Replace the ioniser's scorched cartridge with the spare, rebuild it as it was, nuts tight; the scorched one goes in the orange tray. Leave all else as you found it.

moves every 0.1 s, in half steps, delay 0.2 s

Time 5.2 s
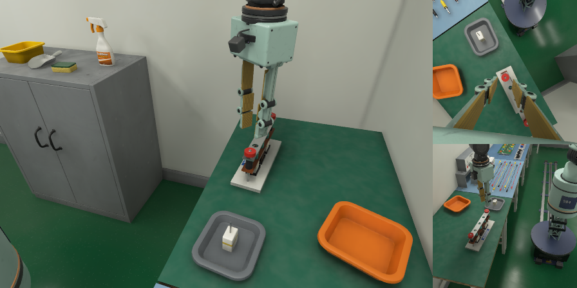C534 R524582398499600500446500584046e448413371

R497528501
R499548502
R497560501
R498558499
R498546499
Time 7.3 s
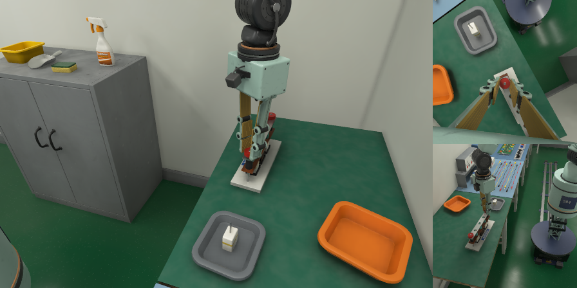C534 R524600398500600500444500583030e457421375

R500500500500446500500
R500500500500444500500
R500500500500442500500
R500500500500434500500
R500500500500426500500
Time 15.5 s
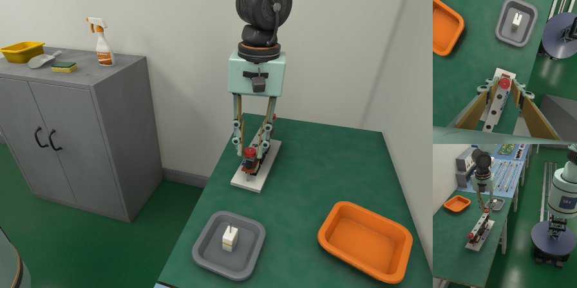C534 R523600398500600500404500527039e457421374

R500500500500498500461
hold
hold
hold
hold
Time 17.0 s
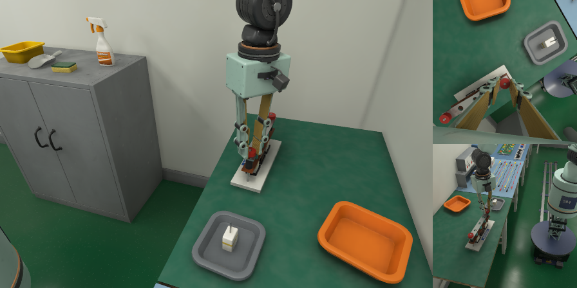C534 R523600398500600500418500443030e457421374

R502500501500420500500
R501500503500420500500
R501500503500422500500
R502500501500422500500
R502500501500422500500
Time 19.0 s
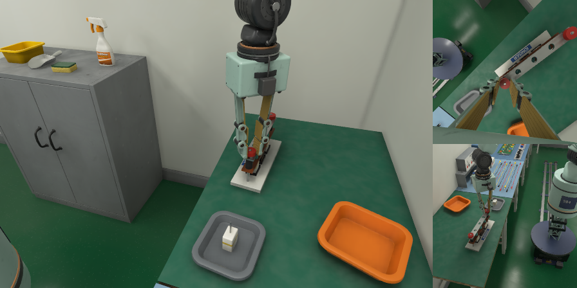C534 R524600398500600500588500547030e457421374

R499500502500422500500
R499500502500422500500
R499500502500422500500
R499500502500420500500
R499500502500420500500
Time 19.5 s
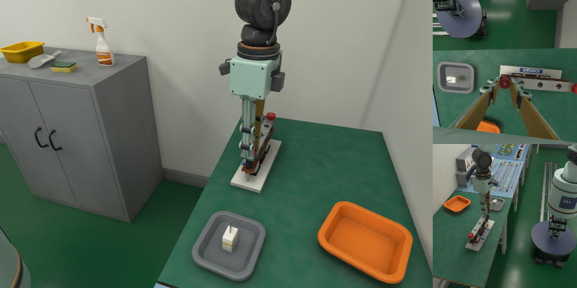C534 R524600398500600500532500595030e457421374

R499500502500438500510
R499500502500468500509
hold
hold
hold
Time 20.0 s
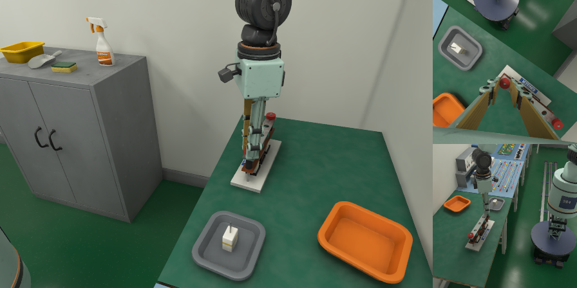C534 R523600399500600500487500599040e457421374

hold
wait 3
R500500500500534500500
R500500500500568500500
R500500500500578500500
R500500500500578500500
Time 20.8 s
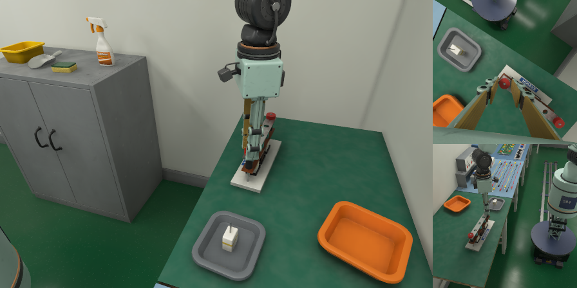C534 R523600399500600500505500600039e457421374

R500500500500580500500
R500500500500580500500
R500500500500578500500
R500500500500578500500
R500500500500578500500
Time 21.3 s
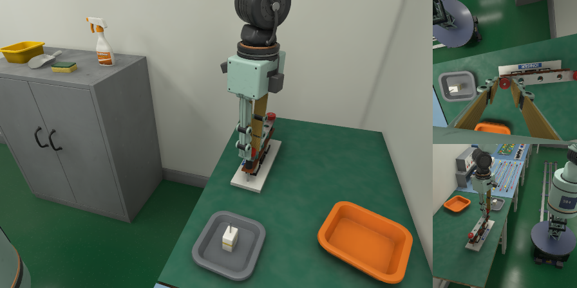C534 R523600399500600500573500569039e457421374

R500500500500578500500
R500500500500578500500
R500500500500580500500
R500500500500580500500
R500500500500578500500
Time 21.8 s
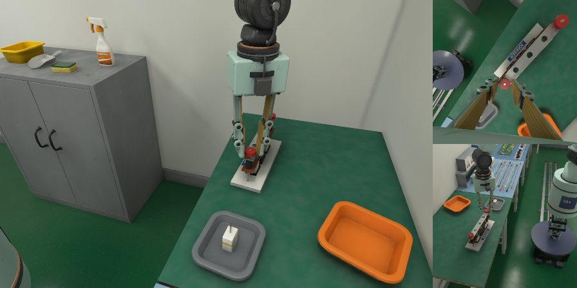C534 R523600399500600500600500501039e457421374

R500500500500578500500
R500500500500578500500
R500500500500578500500
R500500500502578501500
R500500500502580501500
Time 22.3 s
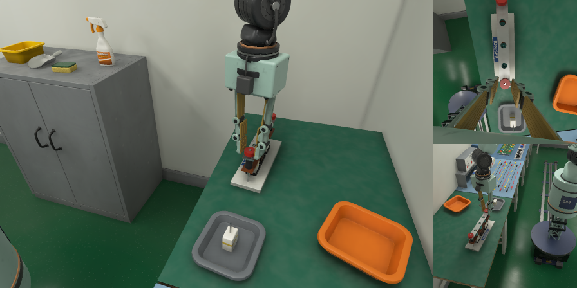C534 R523600399500600500573500432039e457421375

R500500500500580500500
R500500500500578500500
R500500500500578500500
R500500500500578500500
R499500502500578500500
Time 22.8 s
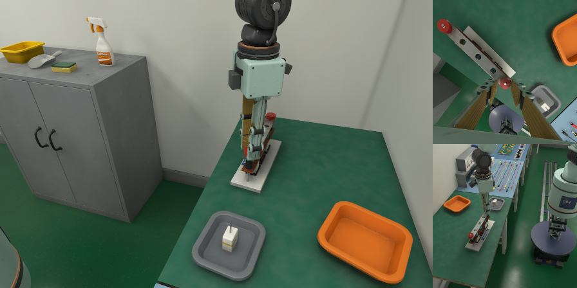C534 R523600398500600500506500400039e457421374

R500500500500578500500
R500500500500578500500
R500500500500578500500
R500500500500578500500
R500500500500580500500
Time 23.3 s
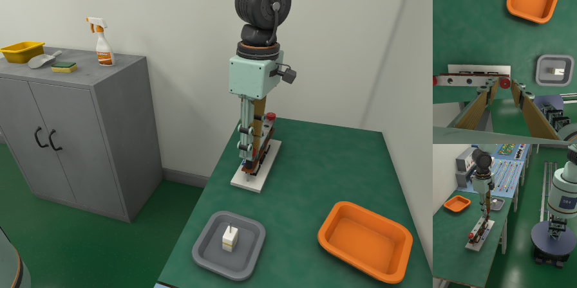C534 R523600399500600500436500423039e457421374

R500500500500580500500
R500500500500578500500
R500500500500578500500
R500500500500578500500
R502500501500568500500
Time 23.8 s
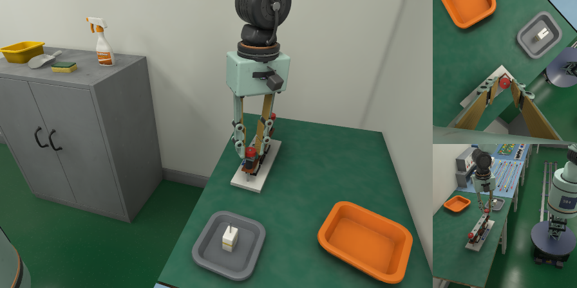C534 R523600399500600500401500488039e457421374

R500500500500538500500
R500500500
hold
R500500500500500500461
hold
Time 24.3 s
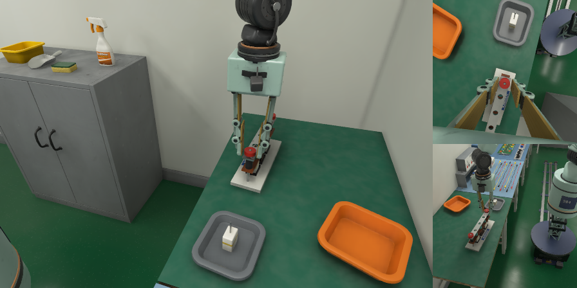C534 R523600399500600500404500527039e457421374

hold
hold
R500500500
hold
R500500500500490500500
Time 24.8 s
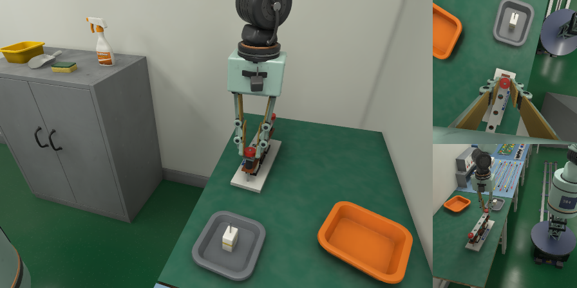C534 R524600399500600500404500528030e457421374

R500500500500460500500
R500500500500432500500
R500500500500422500500
R500500500500422500500
R500500500500420500500
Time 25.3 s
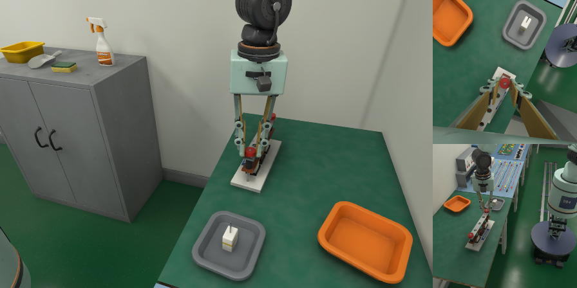C534 R523600399500600500400500492030e457421374

R500500500500420500500
R500500500500422500500
R502500501500422500500
R502500501500422500500
R502500501500422500500
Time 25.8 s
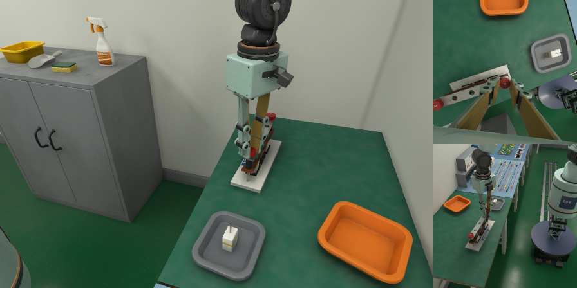C534 R523600398500600500433500426030e457421374

R502500501500422500500
R502500501500420500500
R502500501500420500500
R502500501500422500500
R502500501500422500500
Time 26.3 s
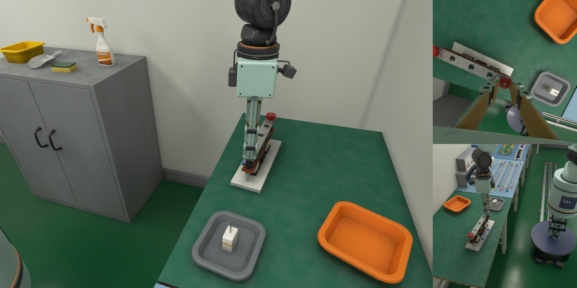C534 R523600398500600500503500400030e457421374

R501500503500420500500
R501500503500422500500
R501500503500422500500
R501500503500422500500
R501500503500420500500
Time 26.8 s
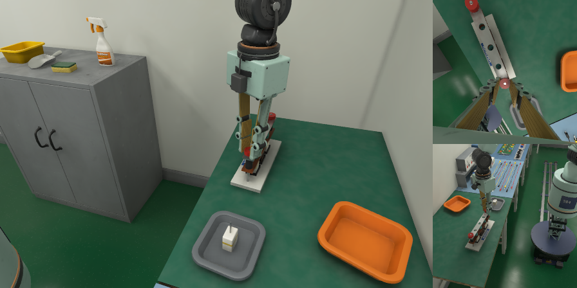C534 R523600398500600500570500429030e457421374

R501500503500420500500
R501500503500422500500
R501500503500422500500
R501500503500420500500
R501500503502422501500
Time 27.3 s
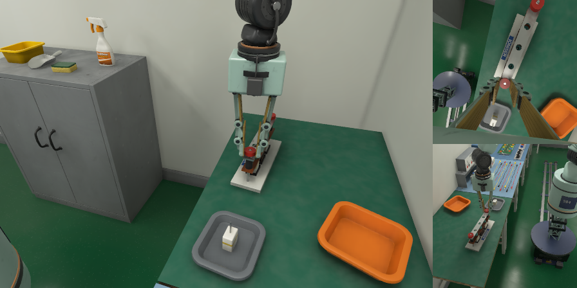C534 R523600398500600499600500496030e457421374

R500500504502422501500
R498500504500422500500
R498500504500420500500
R499500502502420501500
R499500502502422501500
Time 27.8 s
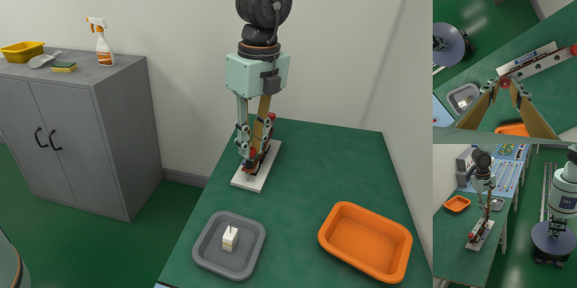C534 R524600398500600499575500566030e457421374

R499500502500422500500
R498500504500420500500
R499500502500420500500
R499500502500436500510
R499500502500468500509
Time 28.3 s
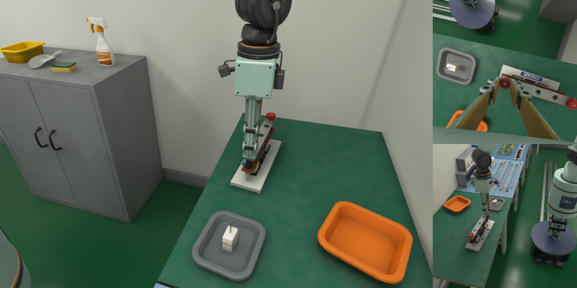C534 R524600398500600500509500600030e457421374

hold
hold
hold
hold
hold
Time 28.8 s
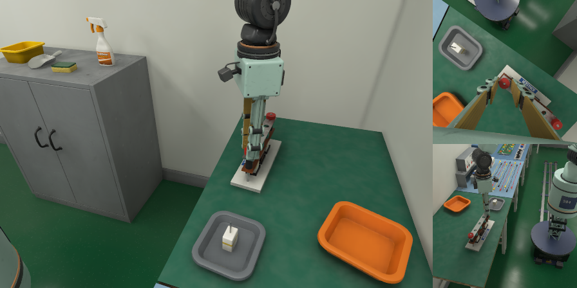C534 R524600399500600500488500599039e457421374

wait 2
R500500500500534500500
R500500500500568500500
R500500500500578500500
R500500500500578500500
R500500500500580500500
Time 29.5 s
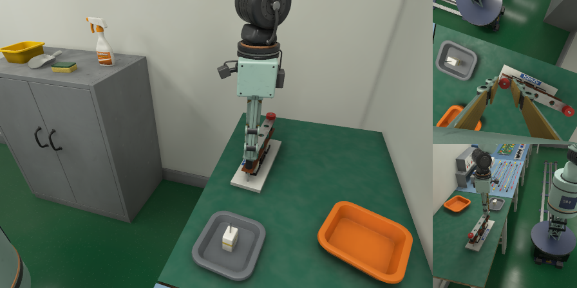C534 R524600399500600500527500596039e457421374

R500500500500580500500
R500500500500578500500
R500500500500578500500
R500500500500578500500
R500500500500578500500
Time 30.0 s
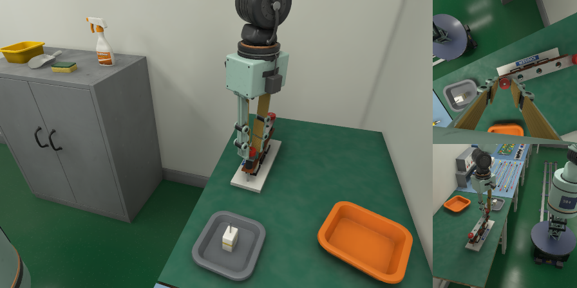C534 R524600399500600500586500551039e457421374

R500500500500580500500
R500500500500580500500
R500500500500578500500
R500500500500578500500
R500500500500578500500
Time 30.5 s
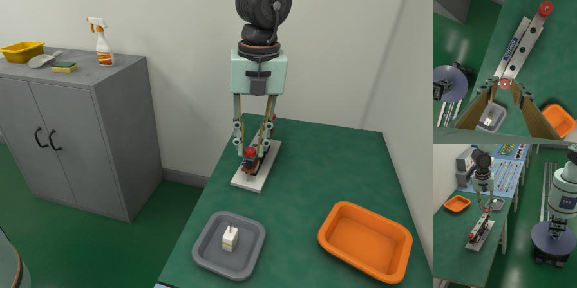C534 R524600399500600500598500478039e457421374

R500500500500578500500
R500500500500578500500
R500500500500578500500
R500500500500578500500
R500500500500580500500
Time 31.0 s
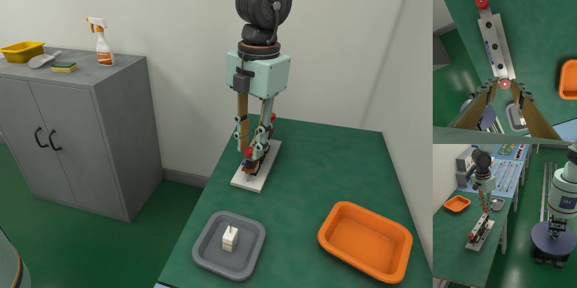C534 R524600398500600500556500417039e457421374

R500500500500580500500
R500500500500578500500
R500500500500578500500
R500500500500578500500
R500500500500578500500
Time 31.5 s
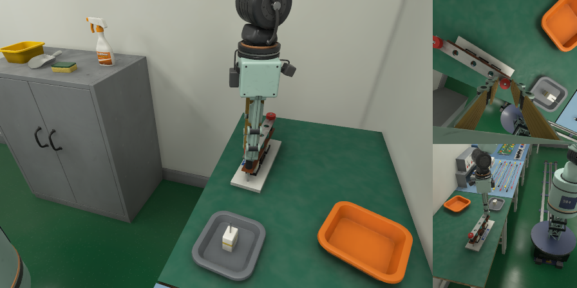C534 R524600398500600500484500401039e457421374

R500500500500578500500
R500500500500578500500
R500500500500580500500
R500500500500580500500
R500500500500578500500
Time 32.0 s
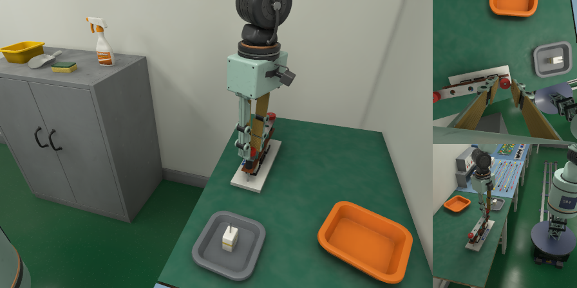C534 R524600398500600500421500439039e457421374

R500500500500578500500
R500500500500580500500
R500500500500580500500
R500500500500568500500
R500500500500538500500
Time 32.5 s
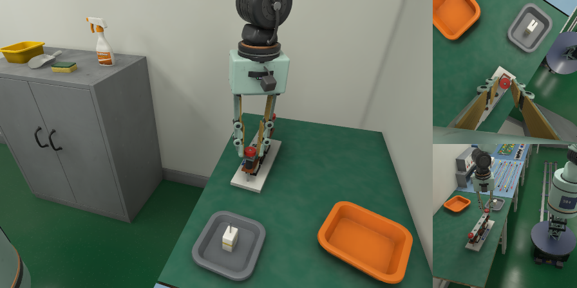C534 R524600398500600500401500511039e457421374

hold
hold
R499500502500498500461
hold
R500500500
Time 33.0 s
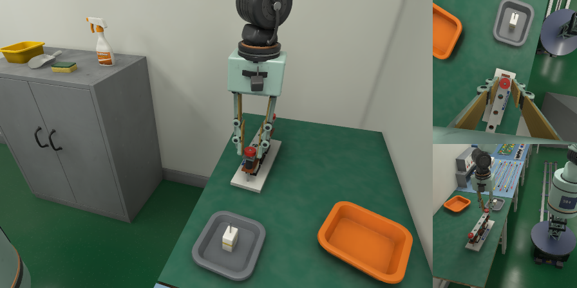C534 R523600399500600500404500527039e457421374

hold
hold
hold
R500500500500490500500
R500500500500460500500
